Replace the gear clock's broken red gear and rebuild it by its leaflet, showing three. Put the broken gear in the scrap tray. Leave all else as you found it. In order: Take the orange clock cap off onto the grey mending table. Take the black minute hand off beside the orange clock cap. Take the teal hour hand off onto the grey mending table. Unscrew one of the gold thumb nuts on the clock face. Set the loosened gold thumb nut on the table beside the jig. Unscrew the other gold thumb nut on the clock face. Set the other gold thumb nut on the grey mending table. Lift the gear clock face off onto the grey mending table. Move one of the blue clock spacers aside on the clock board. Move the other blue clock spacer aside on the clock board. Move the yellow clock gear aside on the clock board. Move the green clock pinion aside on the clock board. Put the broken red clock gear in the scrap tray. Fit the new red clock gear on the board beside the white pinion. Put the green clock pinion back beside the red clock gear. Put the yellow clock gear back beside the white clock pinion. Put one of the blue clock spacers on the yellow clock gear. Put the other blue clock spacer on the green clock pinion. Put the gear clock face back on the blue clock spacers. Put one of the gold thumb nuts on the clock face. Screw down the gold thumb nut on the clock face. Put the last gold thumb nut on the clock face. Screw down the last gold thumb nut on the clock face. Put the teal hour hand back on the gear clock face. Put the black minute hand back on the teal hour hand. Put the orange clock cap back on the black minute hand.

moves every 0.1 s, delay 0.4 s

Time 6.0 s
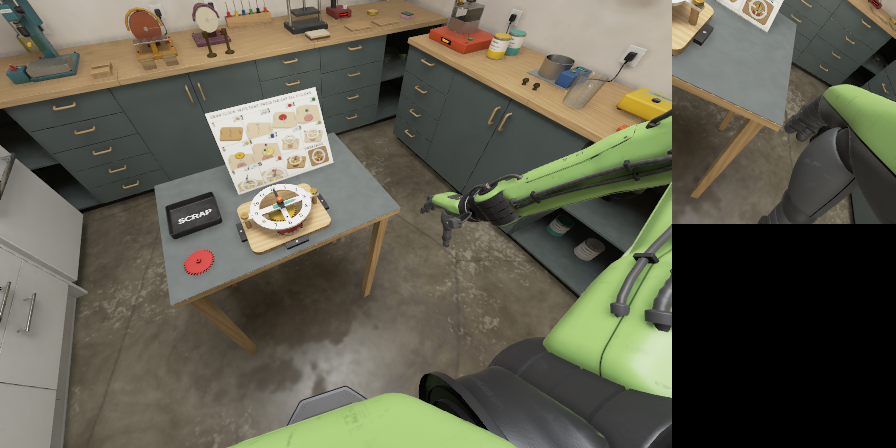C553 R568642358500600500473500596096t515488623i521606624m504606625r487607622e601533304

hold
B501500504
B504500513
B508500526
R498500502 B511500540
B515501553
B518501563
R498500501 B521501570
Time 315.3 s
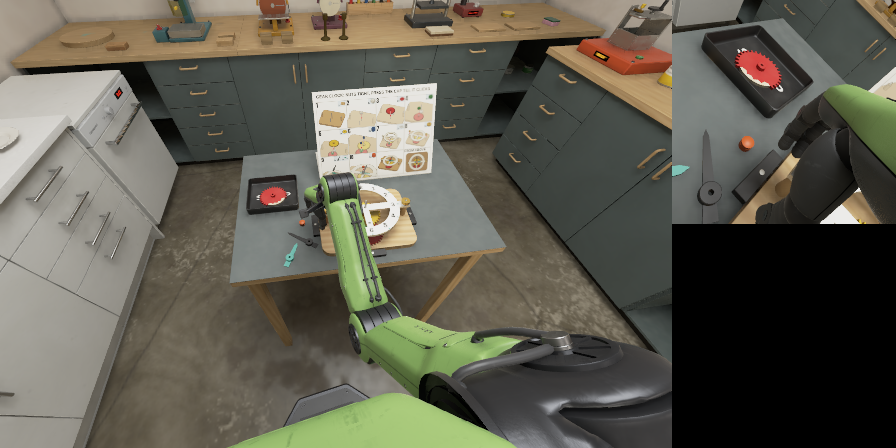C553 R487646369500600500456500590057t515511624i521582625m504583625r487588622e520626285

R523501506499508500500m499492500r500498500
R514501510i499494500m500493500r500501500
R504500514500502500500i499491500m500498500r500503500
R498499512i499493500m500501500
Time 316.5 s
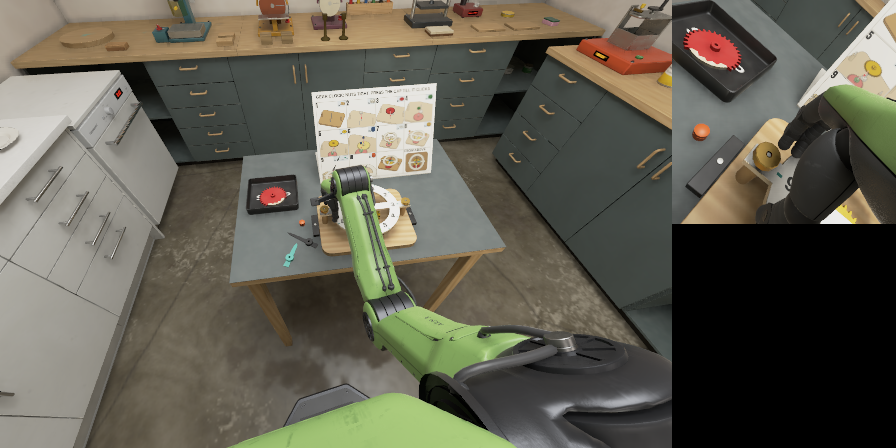C553 R497646377500600500470500595057t515511624i521582625m504583625r487584622e526625290

R487500483500494500500
R501499484
R511500492500503500500
R515500503500506500500
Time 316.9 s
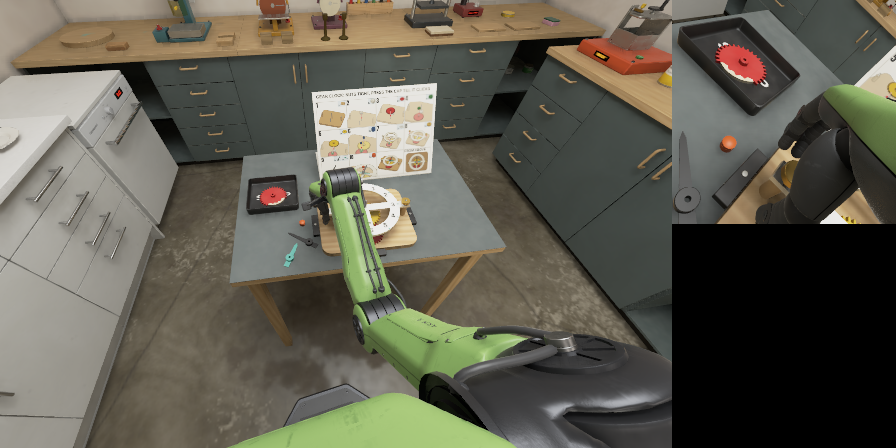C553 R488646374500600500459500591057t515511624i521582625m504583625r487584622e522625289

R519501508499507500500r500493500
R521502508499508500500r500492500
R524502506500508500500m499495499r500493500
R522501506500508500500m499492499r500498500
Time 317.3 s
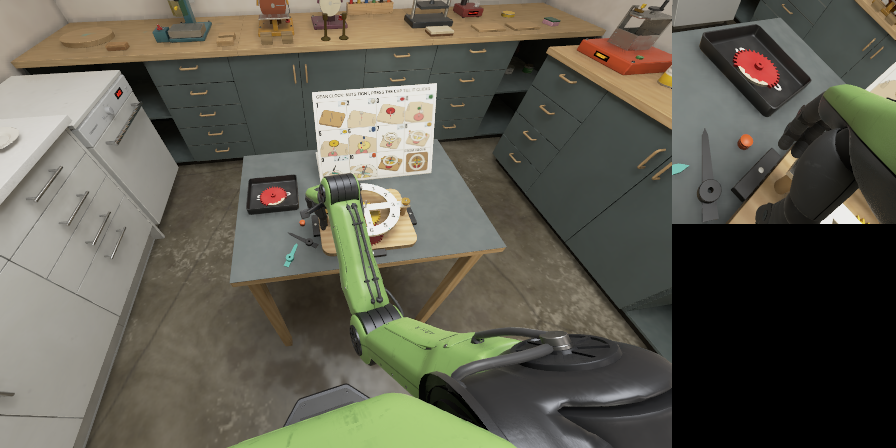C553 R488646370500600501457499591057t515511624i521582625m504583625r488590622e520626284

R514501510m499493499r500501500
R502500514i498491500m500498500
R487500508500496500500i499493500m500501500r500502500
R476500497500492500500i500499500
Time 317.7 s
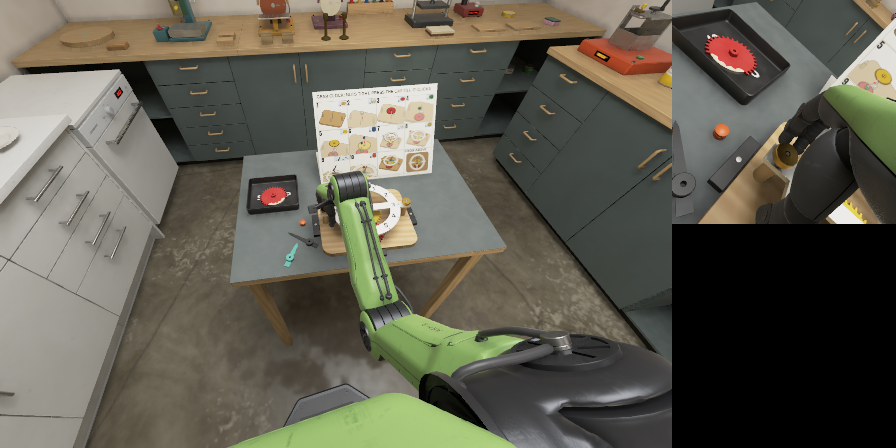C553 R495646373500600501467499594062t515511624i523589625m504585625r488581622e525627286

R472500489500490500500
R475499486500490500500i500502500
R487499484500493500500
R501500484500498500500i500501500
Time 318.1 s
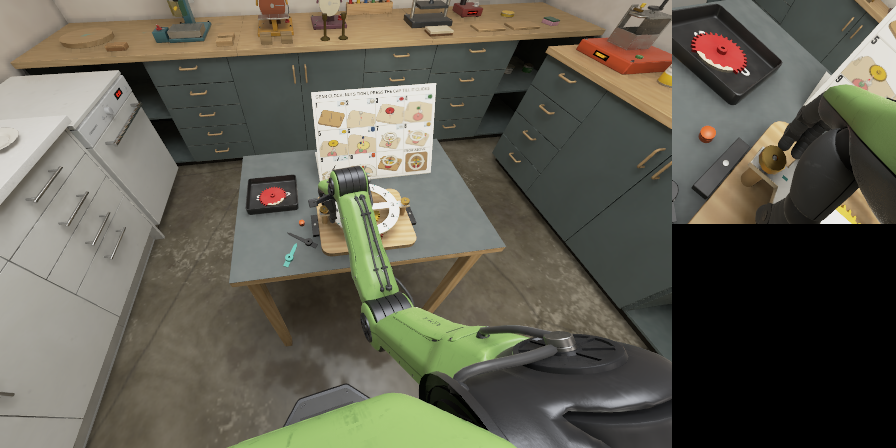C553 R494647376500600500466500594056t515511624i520581625m504582625r488583622e525625289

R511501493500503500500
R515501503500506500500
R519501508499507500500r499494500
R521501508499508500500r499492500
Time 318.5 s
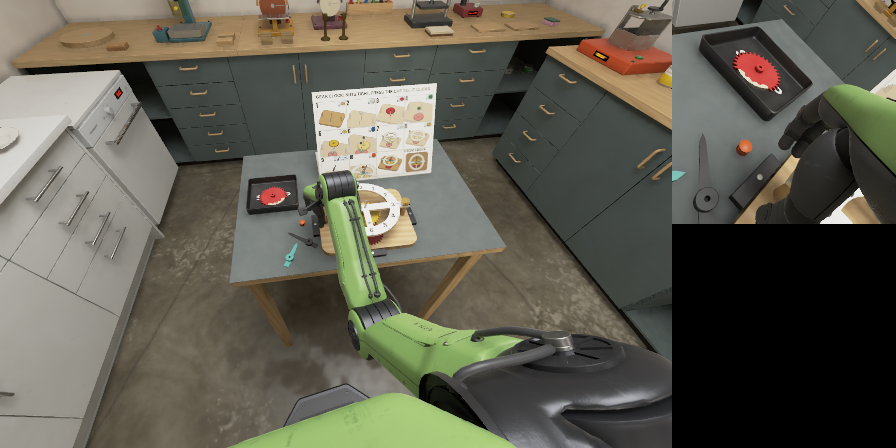C553 R486646370500600500455500589057t515511624i521582625m504583625r488583622e519625286

R524501506499508500500r499493500
R522501506500508500500m499492500r500498500
R514501510i499495500m500493500r500501500
R502501514i498491501m500498500
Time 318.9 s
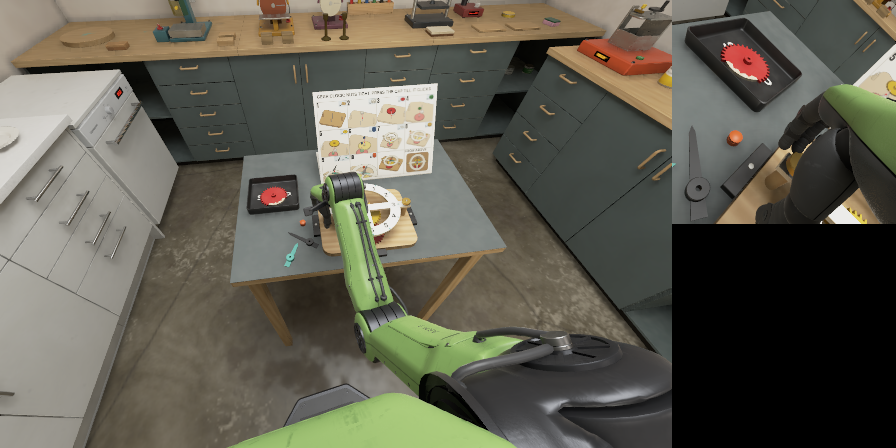C553 R492646371500600500462500592060t515511624i521583625m505589625r488585622e523626285

R487500508500496500500i499493500m500501500r500502500
R476500497500492500500i500499500
R472499489500490500500
R475499486500490500500
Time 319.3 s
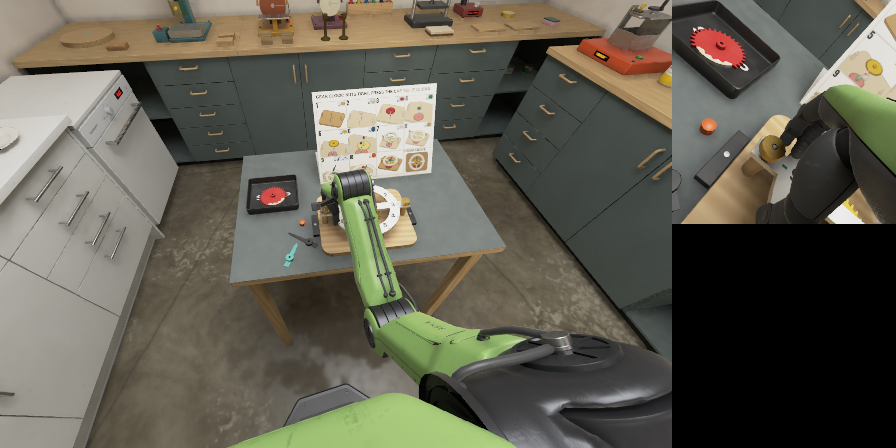C553 R497646375500600500469500595057t515511624i521585625m504581625r487582622e526626288

R487499484i500501500
R500500485
R511501493500503500500
R515501502500505500500
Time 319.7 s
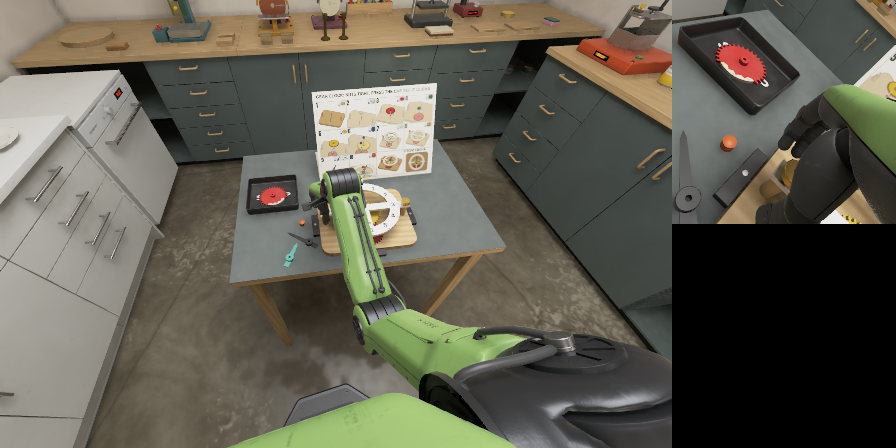C553 R488646374500600500459500591057t515511624i521582625m504583625r487583622e522625288

R519501507499507500500r500494500
R521502508499508500500r499492500
R524502507499508500500
R522501506500508500500m499492499r500499500
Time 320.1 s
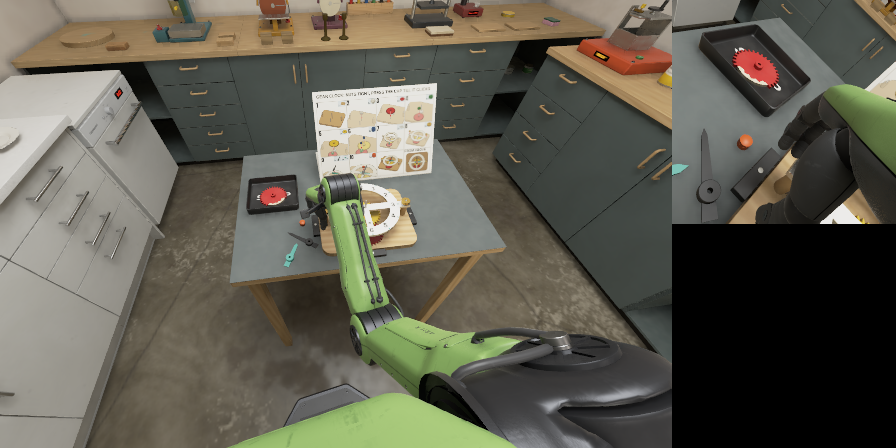C553 R488646370500600501458499591057t515511624i521582625m504583625r488589621e520626284

R514501510m499493499r500501500
R504501514i498492500m500498500r500502500
R499499512i499493500m500501500
R498499506i500499500
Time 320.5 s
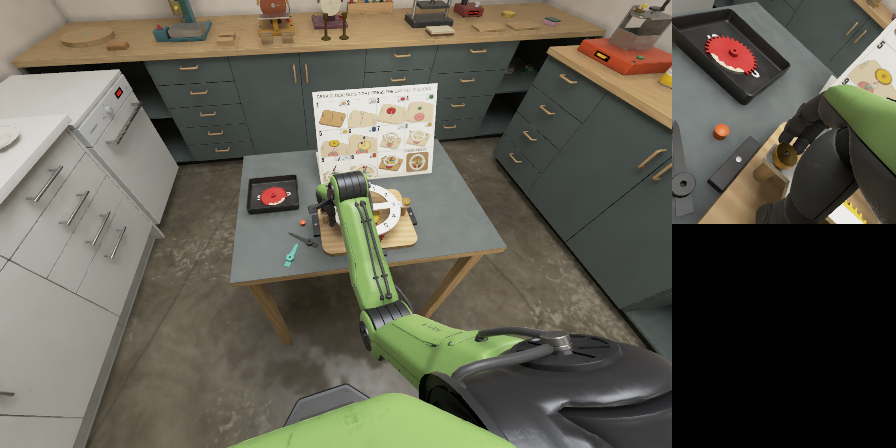C553 R495646373500600500467499594062t515511624i522589625m504585625r487582621e525626286

Rm500501500
R500500500500500500500
hold
R499500499i500501500
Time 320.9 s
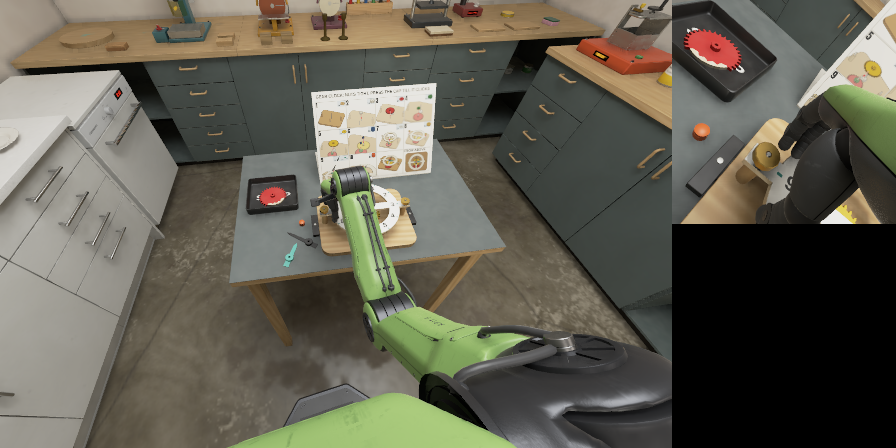C553 R497646377500600500469500595056t515511624i520581625m504582625r487583621e526625290

R489500495500496500500
R478500491500492500500
R472499488500489500500
R475500486500490500500
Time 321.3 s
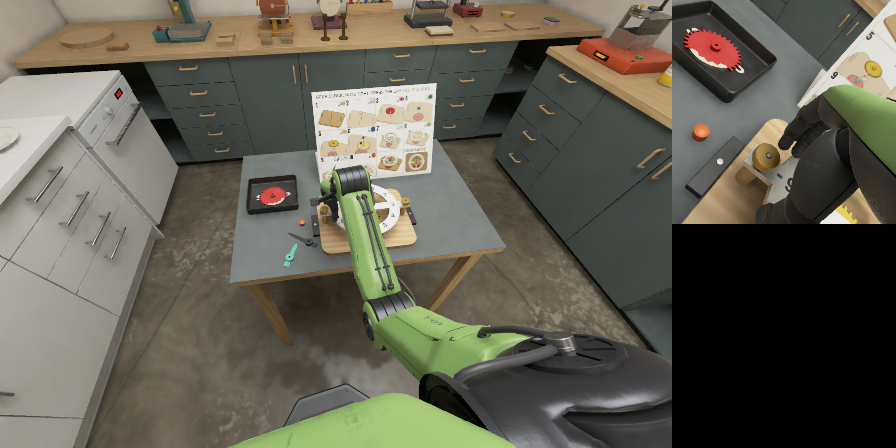C553 R497646377500600500469500595057t515511624i521582625m504583625r487583621e526625290

R487500484500494500500
R501500484
R511500492500503500500
R515501502499506500500
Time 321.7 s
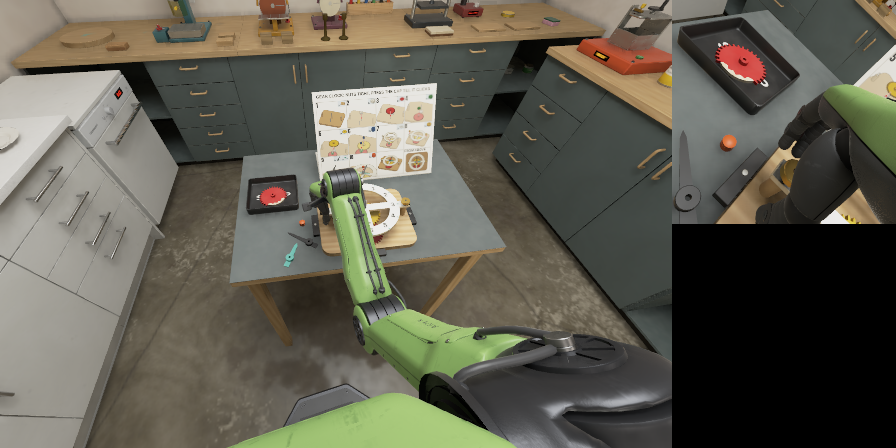C553 R488646374500600500459500591057t515511624i521583625m504583625r487583621e522625288

R519502507499507500500r500493500
R521503508499508500500r500493500
R524503507499508500500
R523503507499508500500m498490500r500499500
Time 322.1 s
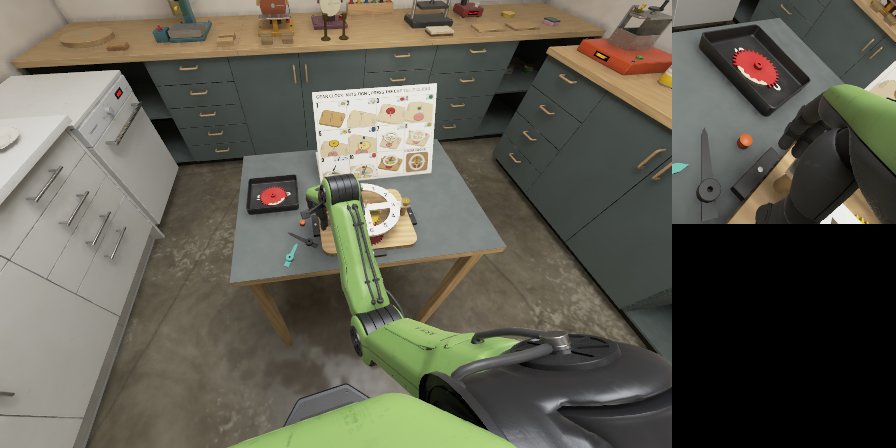C553 R489646370500600501458499591057t515511624i521583625m504583625r488589621e520627284

R515502510i499494500m499492500r500501500
R503501513i498490500m500498500r500502500
R487499507500496500500i499493500m501501500
R476500498500492500500i500499500m501502500
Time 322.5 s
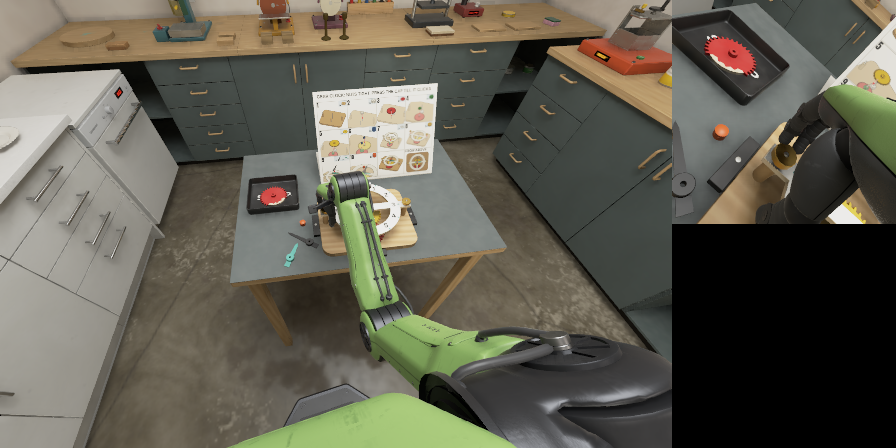C553 R496646372500600501467499594062t515511624i523590625m504585625r488582621e525627286

R471500490500490500500
R475499486500490500500i500502500m500501500
R487499483500493500500
R501500484500498500500i500501500
